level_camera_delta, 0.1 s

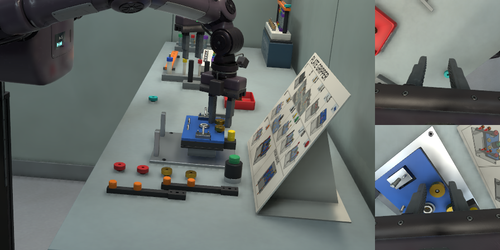R 113 445 1392, 0 100 0, 85 0 -53, 36. L 35 343 1728, 0 100 0, -83 0 -56, 36. Base. Camera 525, 2 32 95, 100 -6 0

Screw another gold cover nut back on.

R499497499500497500500 L500500500 B500500500
